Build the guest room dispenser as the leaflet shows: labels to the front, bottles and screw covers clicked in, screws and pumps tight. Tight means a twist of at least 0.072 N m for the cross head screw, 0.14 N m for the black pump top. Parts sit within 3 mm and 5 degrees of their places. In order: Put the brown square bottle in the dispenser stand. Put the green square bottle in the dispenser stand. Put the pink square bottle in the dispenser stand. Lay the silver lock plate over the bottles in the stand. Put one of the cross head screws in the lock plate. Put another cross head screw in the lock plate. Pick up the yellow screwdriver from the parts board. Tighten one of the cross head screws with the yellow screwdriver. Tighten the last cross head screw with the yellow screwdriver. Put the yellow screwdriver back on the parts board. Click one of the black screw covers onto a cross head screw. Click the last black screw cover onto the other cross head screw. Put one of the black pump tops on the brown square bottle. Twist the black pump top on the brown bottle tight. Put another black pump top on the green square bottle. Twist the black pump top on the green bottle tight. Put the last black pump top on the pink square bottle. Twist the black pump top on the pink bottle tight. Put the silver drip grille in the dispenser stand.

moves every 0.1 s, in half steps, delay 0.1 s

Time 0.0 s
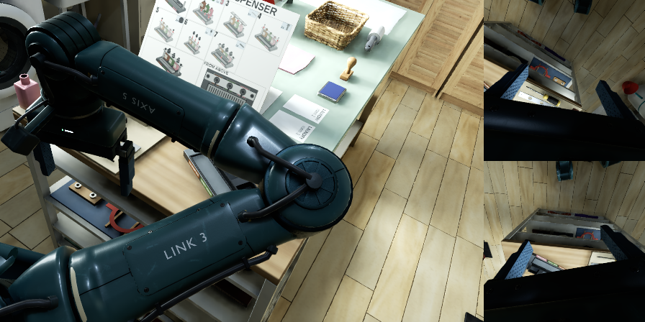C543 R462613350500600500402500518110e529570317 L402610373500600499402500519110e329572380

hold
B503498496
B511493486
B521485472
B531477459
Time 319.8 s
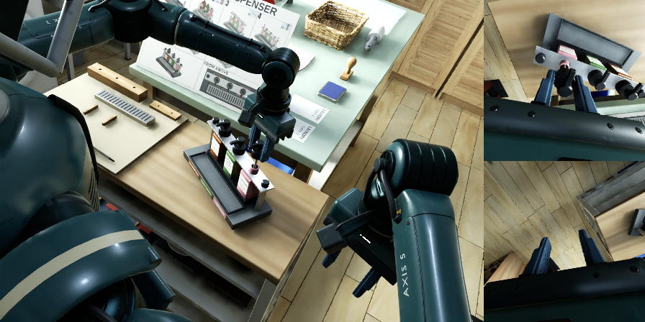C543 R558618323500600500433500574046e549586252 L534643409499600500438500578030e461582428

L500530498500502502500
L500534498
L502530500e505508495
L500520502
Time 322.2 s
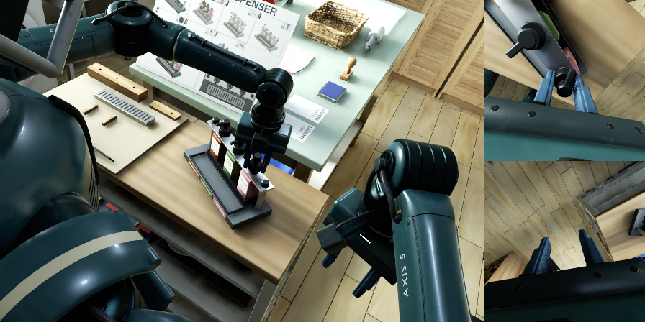C543 R558618323500600500433500574046e549586252 L534654409500600501594500465030e461590429

L502502502502620498500
L502502502502620498500
L502502502500622498500e495504505
L502502502500612498500
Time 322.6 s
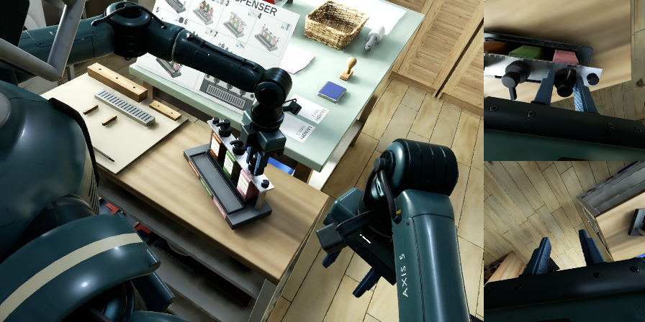C543 R558618323500600500433500574046e549586252 L533654409501600499524499403030e461591430

L504502501502572498500
L504502501500530498500
hold
hold
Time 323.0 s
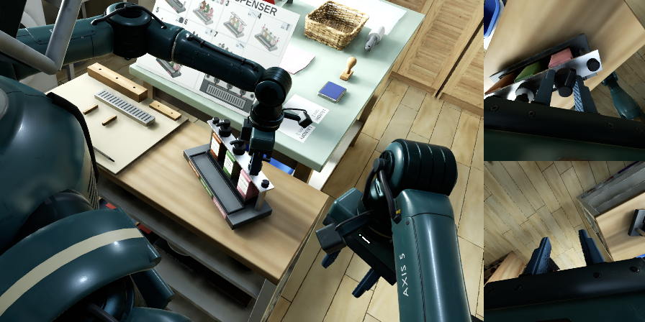C543 R558618323500600500433500574046e549586252 L533654409501600499491499400030e461591430

L504502501500498500510
hold
hold
hold
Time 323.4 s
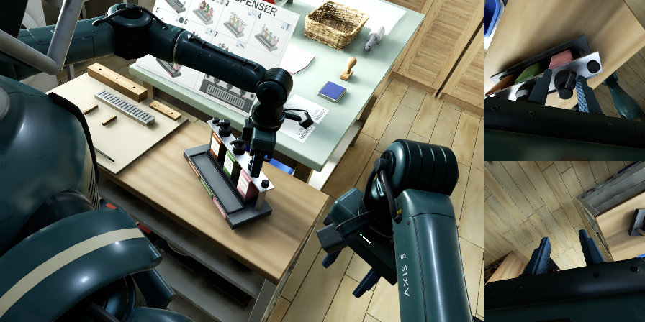C543 R558618323500600500433500574046e549586252 L534654409501600499491499400040e461591429

L498496498
L500478500
L500460500
L500450500
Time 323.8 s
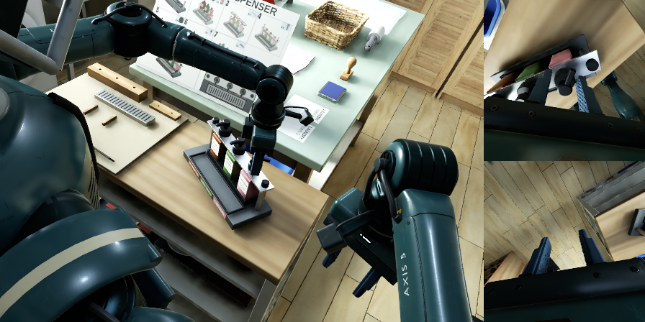C543 R558618323500600500433500574046e549586252 L534651409501600499492499400040e461590429

L498454498500492500500
L500472500500454500500e500478498
L500490500500412500500e500484498
L500500500500390500500e500490498
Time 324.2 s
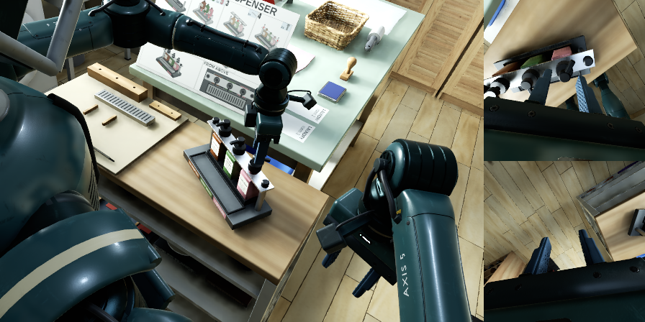C543 R558618323500600500433500574046e549586252 L534644409501600499513499401040e460586430

L500500500500386500500
L500500500498384500500
L500500500498384500500e500494498
L500500500498384500500
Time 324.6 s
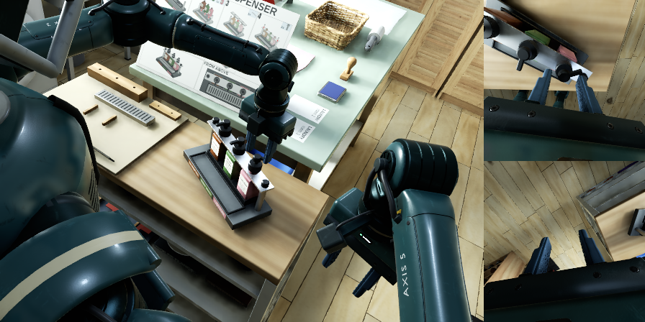C543 R558618323500600500433500574046e549586252 L534644409501600501581499442040e461585429

L500500500500384500500e503490495
L500500500500384500500
L500500500500384500500e501490496
L500500500498384500500
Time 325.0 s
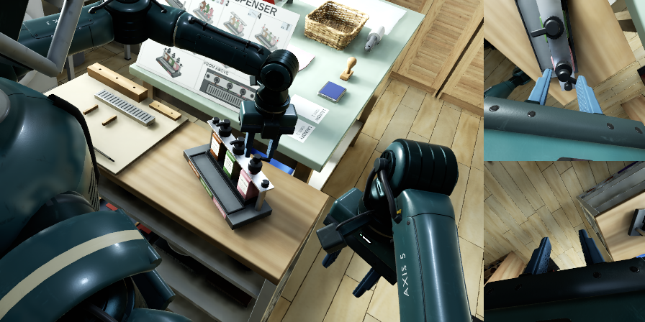C543 R558618323500600500433500574046e549586252 L534644409500600502595499530040e461583428

L500500500498384500500
L500500498498386500500e503492495
L500502498500384500500
L500500500500384500500
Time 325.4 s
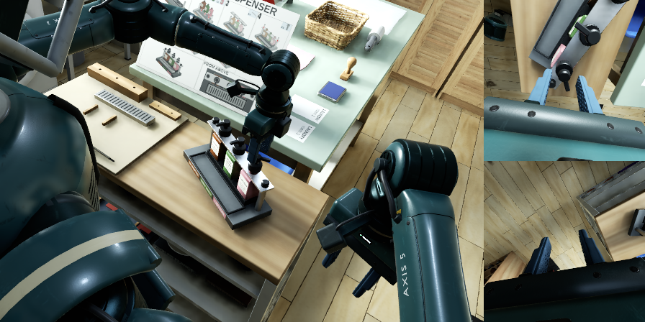C543 R558618323500600500433500574046e549586252 L534644409499600501551499586040e462582428

L500500500498384500500e503490495
L500500502498384500500
L500498500500386500500
L500500500500384500500
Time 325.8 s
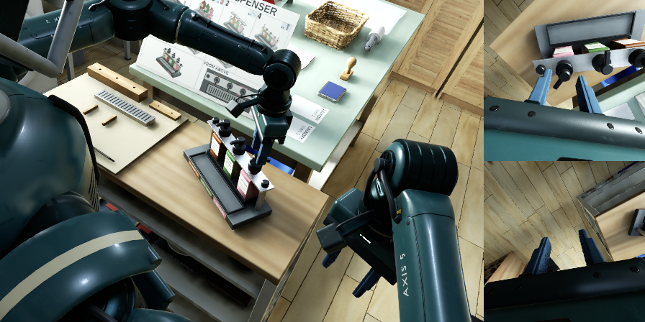C543 R558618323500600500433500574046e549586252 L534644409498600500471499596040e462580427

L500500500498384500500e500490498
L500500500498384500500
L500500500500386500500
L500500500500384500500e498486498
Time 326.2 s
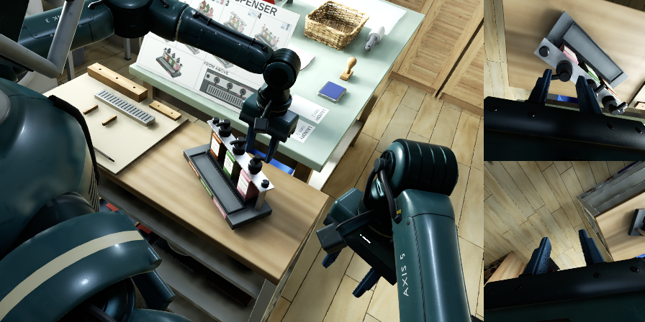C543 R558618323500600500433500574046e549586252 L534644409498600499410499543040e462578426

L500500500500384500500
L500500500500384498500
L500502500498386498500e494486501
L500500500498384500500
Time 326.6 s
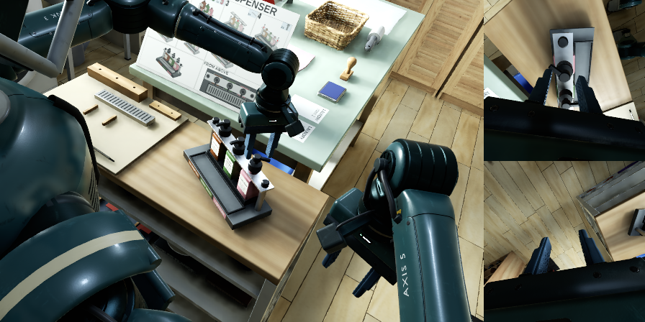C543 R558618323500600500433500574046e549586252 L534644409500600499407500464040e462576426

L500502500498390500500
L500520500500432500500
L500540502500472500500
L500550500e508520498
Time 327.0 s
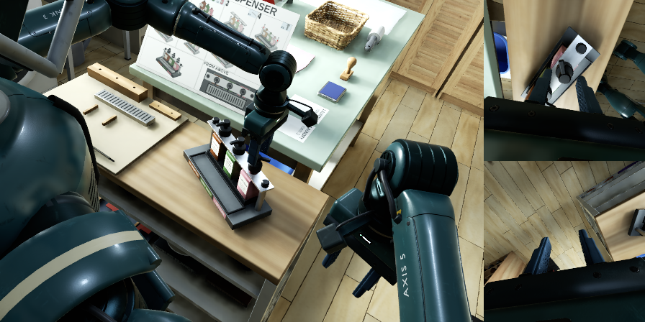C543 R558618323500600500433500574046e549586252 L534648409501600498446499416040e462576426

L500544500
L500528498
L500510500500502500460
hold
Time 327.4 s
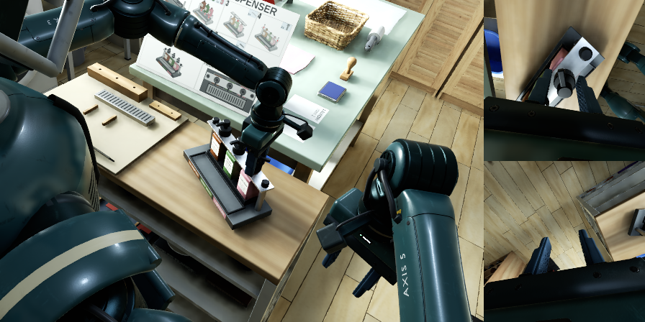C543 R558618323500600500433500574046e549586252 L534654409501600498446499416040e463578426

L500500500
hold
L500500500500506500500
L500500500500546500500
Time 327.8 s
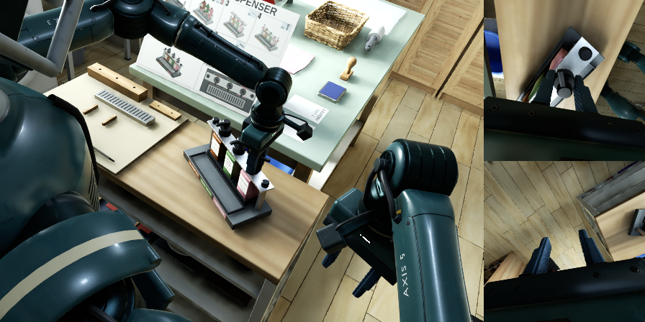C543 R558618323500600500433500574046e549586252 L534654409501600498445499417030e463579426

L502500500502588500500
L502500500502610500500e504512499
L502500500500614500500
L502500500500616500500
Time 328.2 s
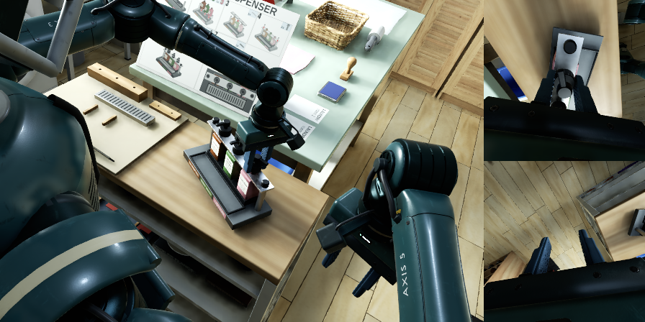C543 R558618323500600500433500574046e549586252 L534654409499600498407499463030e463581426

L502500500502616498500e498508502
L502500500502616498500
L502500500502616500500
L502500500500616500500e500508500
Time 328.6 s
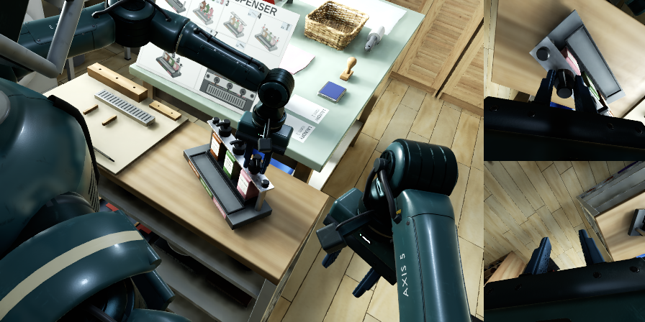C543 R558618323500600500433500574046e549586252 L534654409498600499410499543030e463583427

L502500500500616500500
L502500500502616500500e500506500
L502500500502614498500
L502500500502616500500e500502500
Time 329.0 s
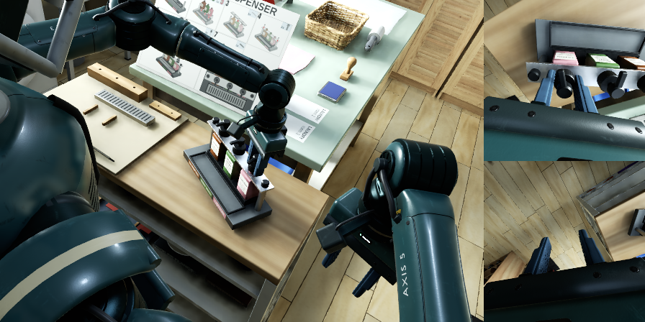C543 R558618323500600500433500574046e549586252 L534654409498600500471499596030e463585427

L502500500502616500500
L502500500502618500500
L502500500502616500500e496504503
L502500500502616498500
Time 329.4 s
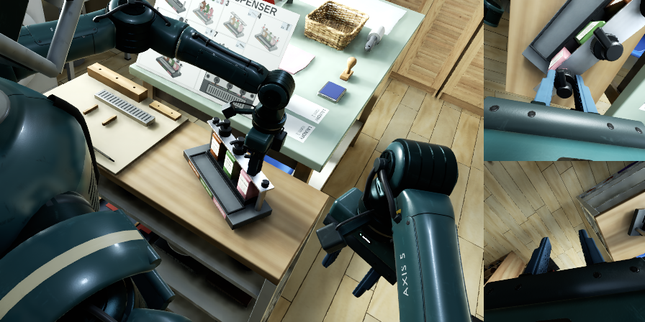C543 R558618323500600500433500574046e549586252 L534654409499600501551500586030e463587427

L502500500502616498500e495500505
L502500500502616498500
L502500500502616498500
L502500500502616498500e495502505
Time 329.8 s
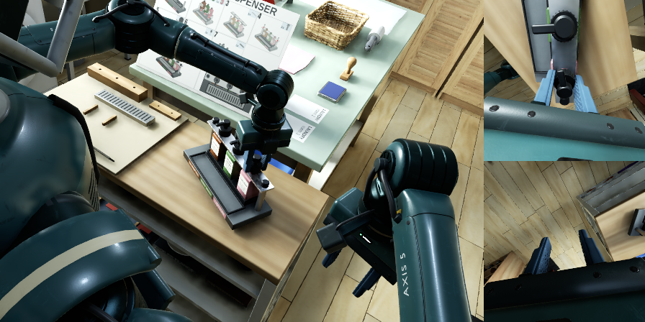C543 R558618323500600500433500574046e549586252 L534655409500600501598500521030e462587428

L502500500502614498500
L502500500502614498500
L502500500502614498500e495502505
L502500500500616498500
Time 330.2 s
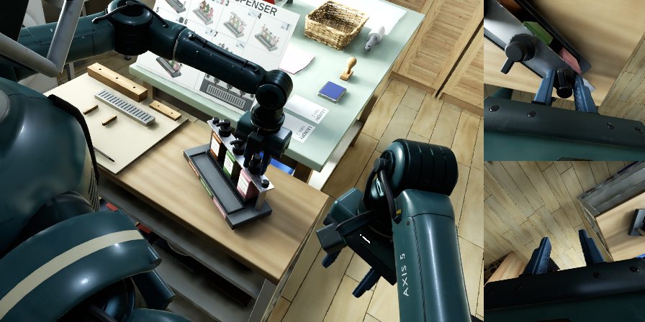C543 R558618323500600500433500574046e549586252 L534655409501600501576500434030e461589429

L500500500500618498500
L500500500500616498500e497508505
L502500500500608498500
L502500500500570500500
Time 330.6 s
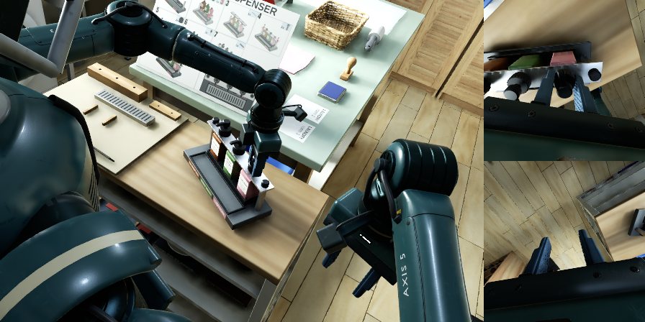C543 R558618323500600500433500574046e549586252 L534655409501600500513499401030e461590429

hold
hold
hold
L500500500500500498510
